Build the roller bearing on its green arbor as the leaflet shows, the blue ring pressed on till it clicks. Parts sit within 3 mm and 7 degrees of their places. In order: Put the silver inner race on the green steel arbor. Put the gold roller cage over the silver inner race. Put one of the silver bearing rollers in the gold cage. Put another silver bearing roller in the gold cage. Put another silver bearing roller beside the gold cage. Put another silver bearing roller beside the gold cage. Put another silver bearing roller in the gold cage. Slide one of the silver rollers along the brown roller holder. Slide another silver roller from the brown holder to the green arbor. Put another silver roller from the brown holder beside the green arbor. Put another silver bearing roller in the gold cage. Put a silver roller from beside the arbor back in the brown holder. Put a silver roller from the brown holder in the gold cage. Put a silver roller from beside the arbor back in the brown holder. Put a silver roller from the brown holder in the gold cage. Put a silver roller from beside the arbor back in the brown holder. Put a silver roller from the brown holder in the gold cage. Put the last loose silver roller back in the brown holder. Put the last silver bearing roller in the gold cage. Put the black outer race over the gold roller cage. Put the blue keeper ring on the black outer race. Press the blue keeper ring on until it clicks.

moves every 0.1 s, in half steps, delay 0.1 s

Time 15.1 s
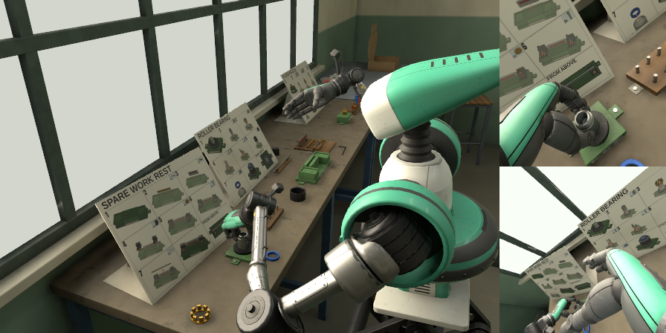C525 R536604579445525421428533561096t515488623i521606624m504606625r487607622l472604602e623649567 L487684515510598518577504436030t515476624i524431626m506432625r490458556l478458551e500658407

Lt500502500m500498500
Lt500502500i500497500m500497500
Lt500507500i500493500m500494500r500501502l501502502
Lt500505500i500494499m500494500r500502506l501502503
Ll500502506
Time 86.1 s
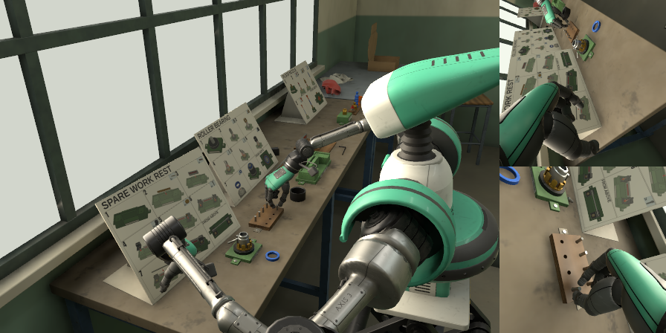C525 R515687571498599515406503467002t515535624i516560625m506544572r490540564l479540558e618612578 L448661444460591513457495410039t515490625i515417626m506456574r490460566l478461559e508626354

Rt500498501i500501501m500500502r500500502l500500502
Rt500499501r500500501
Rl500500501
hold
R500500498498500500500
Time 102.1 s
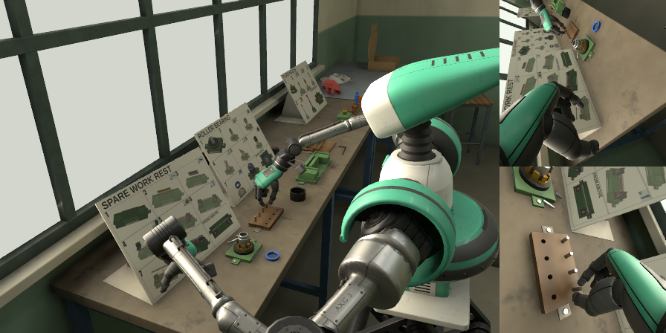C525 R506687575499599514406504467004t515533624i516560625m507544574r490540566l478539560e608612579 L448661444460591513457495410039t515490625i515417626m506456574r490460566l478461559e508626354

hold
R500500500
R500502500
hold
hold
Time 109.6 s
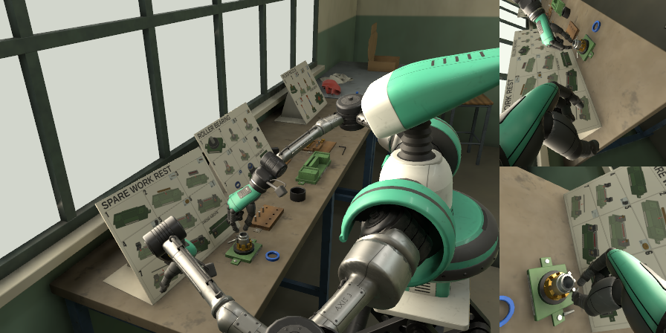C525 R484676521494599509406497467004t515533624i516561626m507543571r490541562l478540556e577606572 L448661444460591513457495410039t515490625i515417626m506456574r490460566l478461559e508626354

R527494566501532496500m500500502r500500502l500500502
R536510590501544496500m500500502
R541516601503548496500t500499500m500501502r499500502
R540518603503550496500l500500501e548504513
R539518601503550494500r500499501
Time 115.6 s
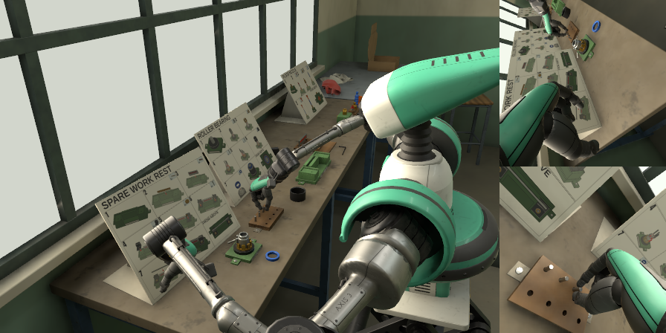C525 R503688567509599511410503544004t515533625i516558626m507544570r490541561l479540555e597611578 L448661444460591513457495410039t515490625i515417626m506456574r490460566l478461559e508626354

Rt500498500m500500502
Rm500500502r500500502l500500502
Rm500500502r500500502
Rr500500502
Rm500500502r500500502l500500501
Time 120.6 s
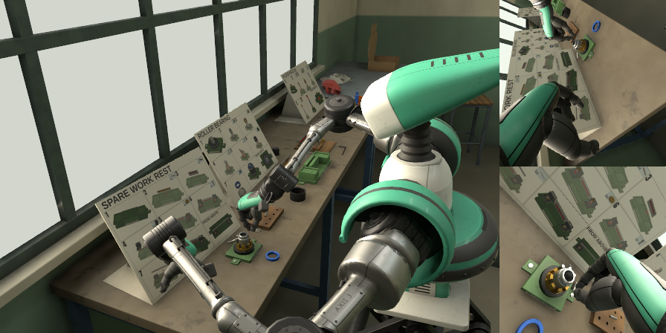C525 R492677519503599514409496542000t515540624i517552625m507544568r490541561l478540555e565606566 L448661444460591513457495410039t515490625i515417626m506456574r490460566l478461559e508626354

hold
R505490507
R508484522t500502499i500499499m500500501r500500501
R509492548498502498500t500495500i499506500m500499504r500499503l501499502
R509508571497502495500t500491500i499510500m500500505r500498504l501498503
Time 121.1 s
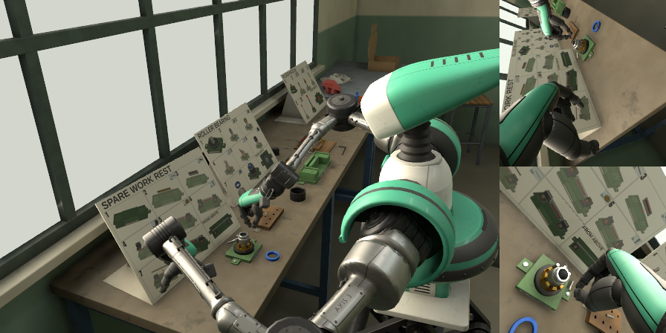C525 R493675524503599514409497542000t515539624i516553625m507544570r490541562l479540556e570605568 L448661443460591514457495410039t515490625i515417626m506456574r490460566l478461559e508626354

R509518587497500495500i499509501m500499503e556506528
R509522593497500495500m500500502r500500502l500500502e557502525
R508522591497502495500
R509522585499502496500
R507528562499500496500
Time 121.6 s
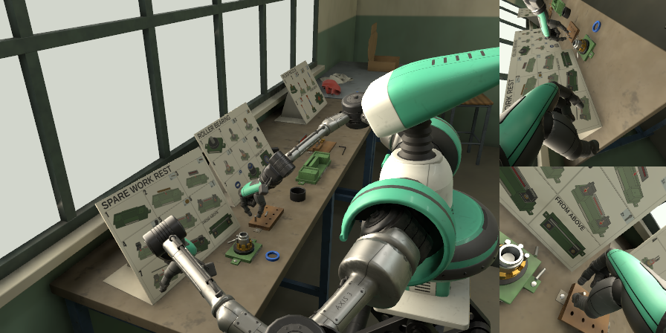C525 R495680545508599511410502543007t515531624i516562626m507543574r491540566l479539559e581606574 L448660444460591513457495410039t515490625i515417626m506456574r490460566l478461559e508625354

R505528540
R501528518
R501526506
R500516500
hold
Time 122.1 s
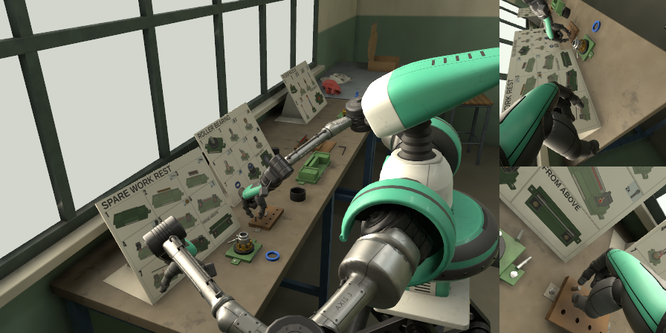C525 R496688553509599511410503543007t515531624i516562626m507544574r491540566l479539559e585610576 L448661444460591513457495410039t515490625i515417626m506456574r490460566l478461559e508626354

hold
Rt500502501i500498500
Rt500502500i500496499
Rt501504499i501494498m500500497r500501498l500501498
Rt500501500i500501500m499500500r499500500l500500501
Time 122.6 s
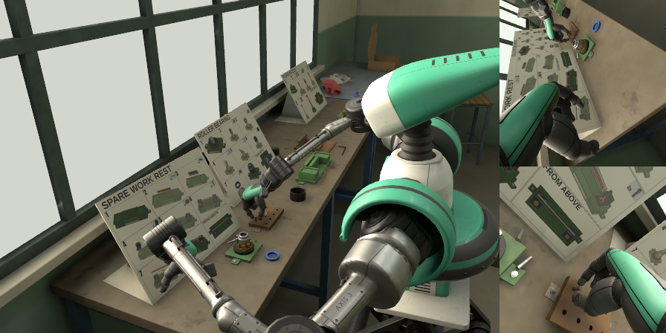C525 R496688553509599511410503543004t515533624i516559625m507544574r491540566l479539559e585610576 L448661444460591513457495410039t515490625i515417626m506456574r490460566l478461559e508626354

Ri500502501l500500501
Rm500500502
Rr500500501
Rt500503500i500497500
Rt500505500i500495500
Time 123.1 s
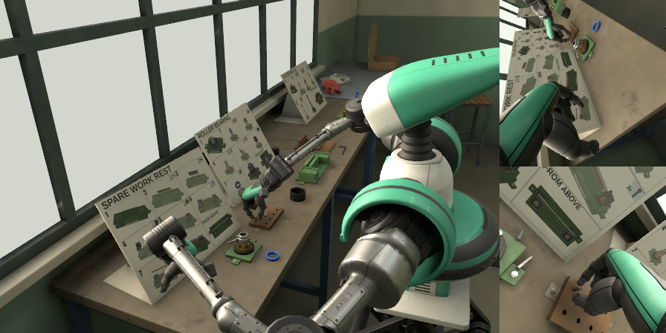C525 R496688552509599511410503543004t515533624i516560626m506544574r490540566l479539560e585610576 L448661444460591513457495410039t515490625i515417626m506456574r490460566l478461559e508626354

Rt500505500i500494500
Rt500505500i501494500
Rt500503499i501496499
Rt500504498i501495497m500500497r500500498l500500498
Rr500500497
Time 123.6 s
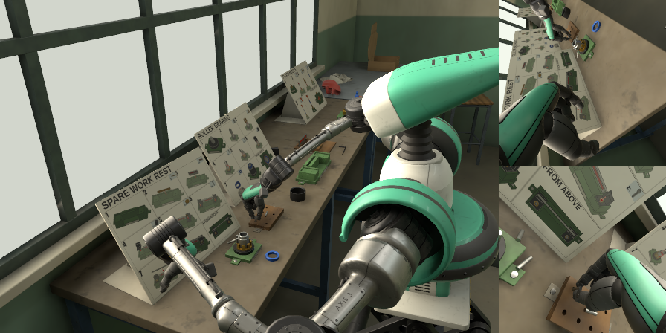C525 R496688553509599511410503543000t515537625i516555627m506544574r490540566l478539559e585610575 L448661444460591513457495410039t515490625i515417626m506456574r490460566l478461559e508626354

Rt501505498m500500497r500500497l501500497
Rm500500497r500500497
hold
Rm500500498r500501498l500501498
hold
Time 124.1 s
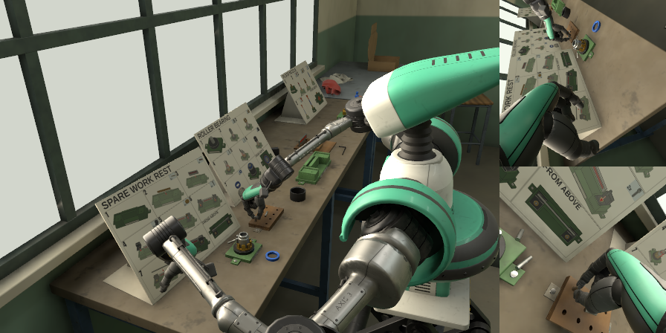C525 R496688553509599511410503543000t515538624i516555625m507544569r490540562l479539556e585610576 L448661444460591513457495410039t515490625i515417626m506456574r490460566l478461559e508626354

hold
R500496500
hold
R500494498
R500492498
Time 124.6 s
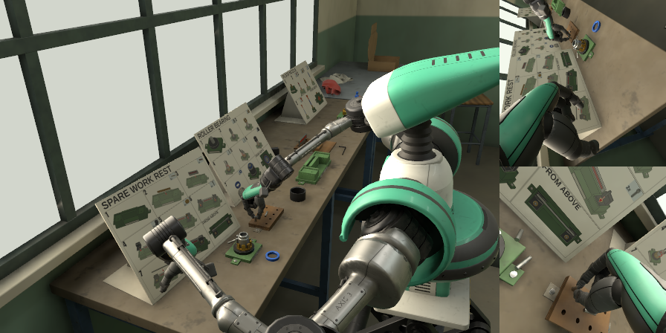C525 R496687553509599511410503543000t515538624i516555625m507544569r490541561l478540555e586610576 L448661444460591513457494410039t515490625i515417626m506456574r490460566l478461559e508626354

R500492498
R500492500
hold
hold
R500500498
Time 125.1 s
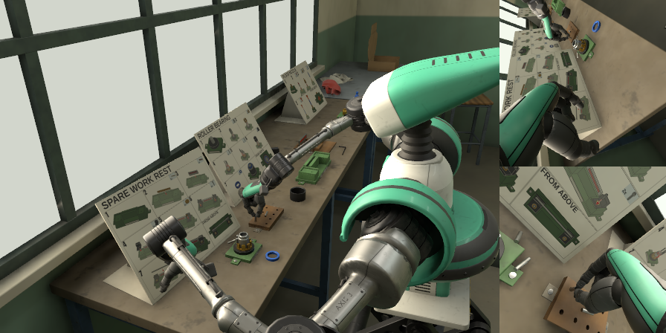C525 R496686553509599511410503543000t515539623i516554625m507544569r490541561l478540555e586610576 L448661444460591513457495410039t515490625i515417626m506456574r490460566l478461559e508626354

hold
Rt501502500i500498500
Rt501500500i500499500
Rt500499500i500501500
Rt500498500
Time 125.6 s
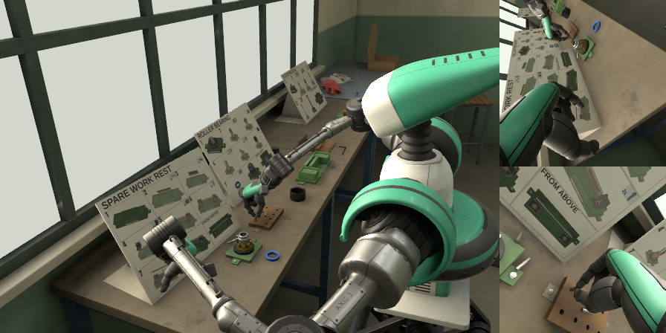C525 R496686553509599511410503543000t515539624i516554625m507544569r490541561l478540555e586610576 L448661444460591513457495410039t515490625i515417626m506456574r490460566l478461559e508626354

Rt500498500i500502500
Rt500498500i499503500
Rt500497500i499503500
Ri499503500m500500501r500500501l500500501
Rt501497500i500504500m500500502r500500502l500499502
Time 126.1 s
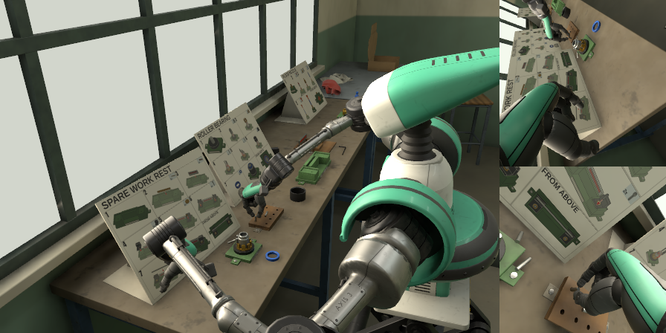C525 R496686552509599511410503543000t514535624i516558625m507544569r490541561l478540555e586610576 L448661444460591513457495410039t515490625i515417626m506456574r490460566l478461559e508626354

Rt501497500m500499503l501499503
Rt500498501m500499503r500500502
Rt500498501i499502501m500500502r500500502l500500502
Rm500501502r500500502l500500502
Rr500500502
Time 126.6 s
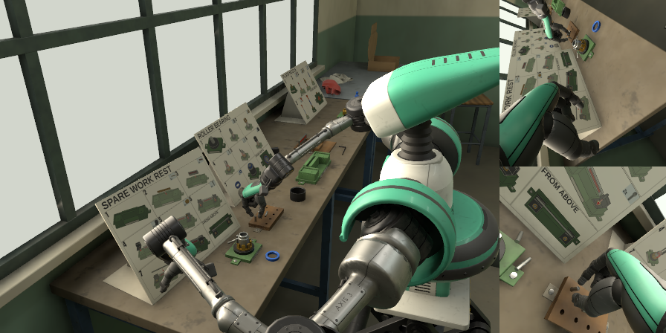C525 R496686552509599511410503543006t515531625i515562625m507543573r490541564l479539558e586610576 L448661444460591513457495410039t515490625i515417626m506456574r490460566l478461559e508626354

hold
hold
R500504500
R500508500
R500510500
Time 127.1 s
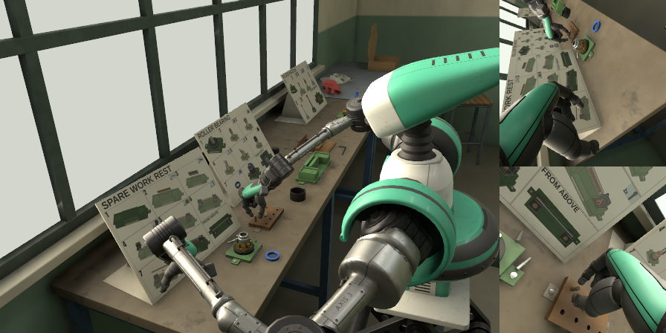C525 R496687552509599511410503543007t515531625i515562626m507544574r490541566l479539560e586610576 L448661444460591513457495410039t515490625i515417626m506456574r490460566l478461559e508626354

R498508500
hold
hold
hold
hold
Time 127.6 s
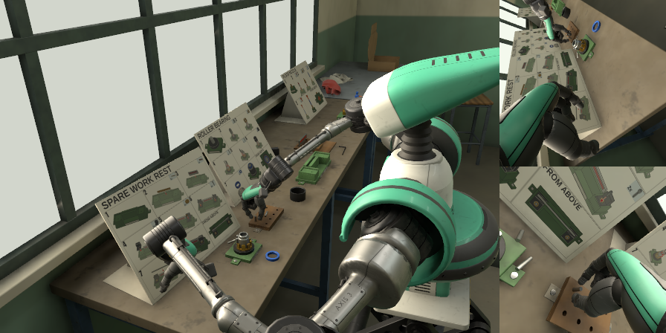C525 R496688552509599511410503543007t515531625i515562626m507544574r490541566l479539560e585610575 L448661444460591513457495410039t515490625i515417626m506456574r490460566l478461559e508626354

hold
hold
hold
hold
R502498500
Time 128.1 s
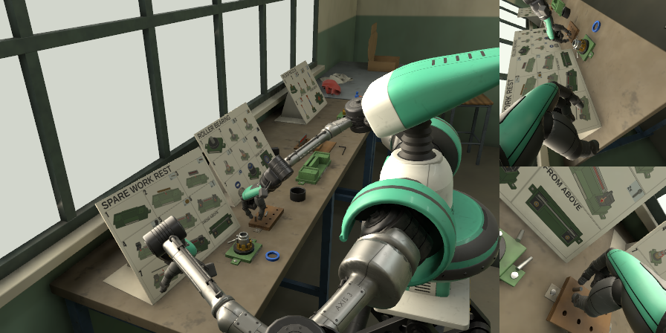C525 R496688552509599511410503543007t515531625i515562626m507544574r490541566l479539560e585610575 L448661444460591513457495410039t515490625i515417626m506456574r490460566l478461559e508626354

hold
hold
hold
hold
Rt500506500i501494500
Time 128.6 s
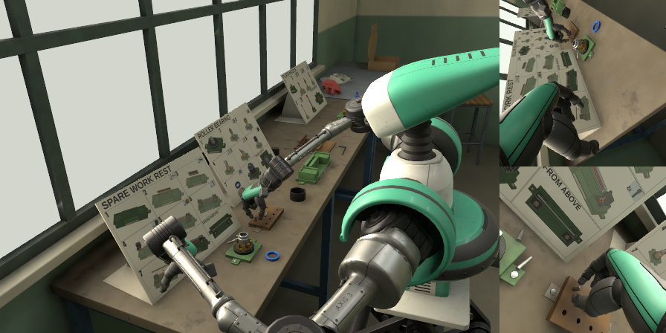C525 R496688552509599511410503543007t515531625i515562626m507544574r490541566l479539560e585610576 L448661444460591513457495410039t515490625i515417626m506456574r490460566l478461559e508626354

hold
Rt500506500i501493500
Rt500506500i501494500
Rt500502500i500496500
Rt501505498i501494497m500500499r500500499l500500499
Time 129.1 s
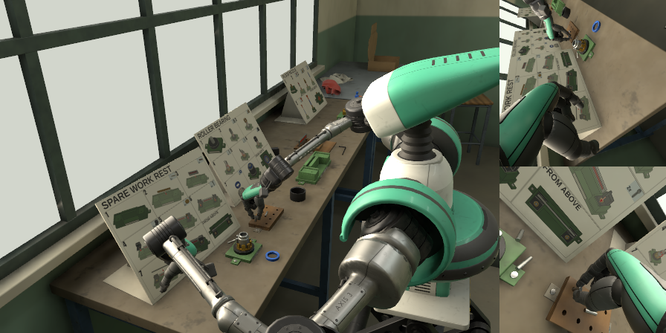C525 R496688552509599511410503543000t515537625i516556627m507544574r490541566l479539560e585610576 L448661444460591513457495410039t515490625i515417626m506456574r490460566l478461559e508626354

Rm500500497r500500497l500500497
hold
Rm500500497r500500497l501500497
hold
hold
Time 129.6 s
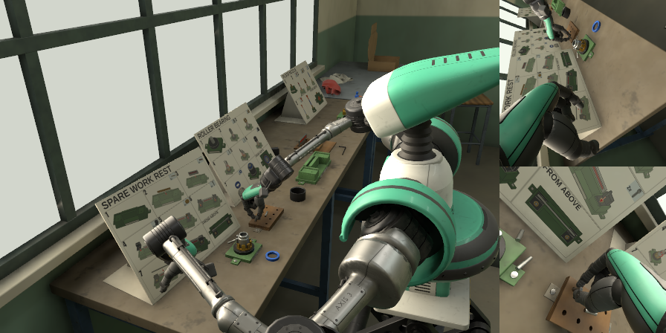C525 R496688553509599511410503543000t515537624i516555625m507544570r490541562l479539556e585610576 L448661444460591513457495410039t515490625i515417626m506456574r490460566l478461559e508626354

Ri500496499m500500498r500501499l500501499
hold
R500498500
R500496500
R500494500
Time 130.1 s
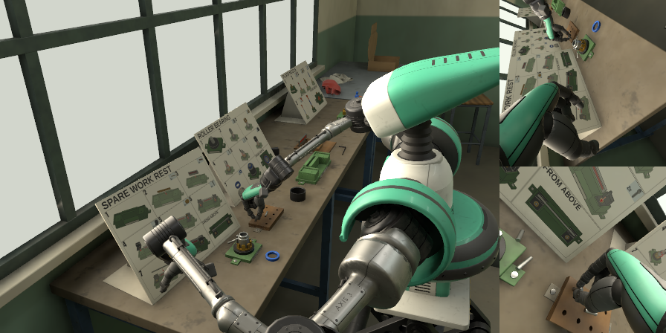C525 R496688552509599511410503543000t515538624i516555626m507544568r490541561l479540555e585610576 L448661444460591513457495410039t515490625i515417626m506456574r490460566l478461559e508626354

R502492500
R502492502
R502494502
hold
hold
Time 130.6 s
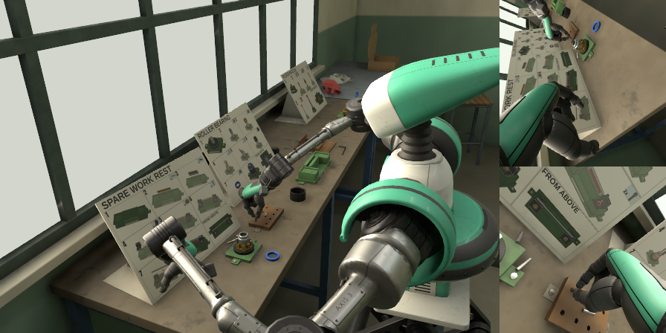C525 R496686552509599511410503543000t516539624i516554625m507544568r490541561l479540555e586610576 L448661444460591513457495410039t515490625i515417626m506456574r490460566l478461559e508626354

Rt498502499
hold
Rt499501500i500498500
Rt501500500i500501500
Rt501499500
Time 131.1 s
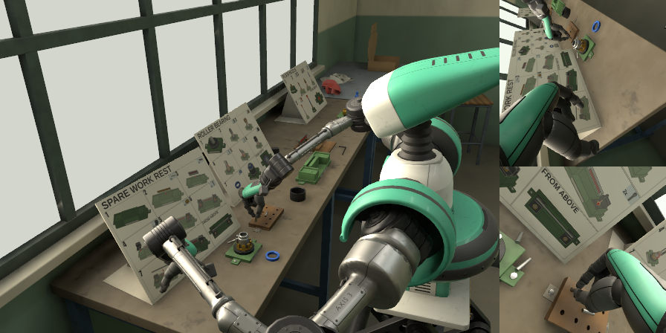C525 R496686552509599511410503543000t516539624i516554625m507544568r490541561l479540555e586610576 L448661444460591514457495410039t515490625i515417626m506456574r490460566l478461559e508626354

Rt501498500i500502500
Rt500497500i500502500
Rt500497500i500503500
Rt499495500i499506500m500500502r500500502l500500502
Rm500499503r500499503l500499502
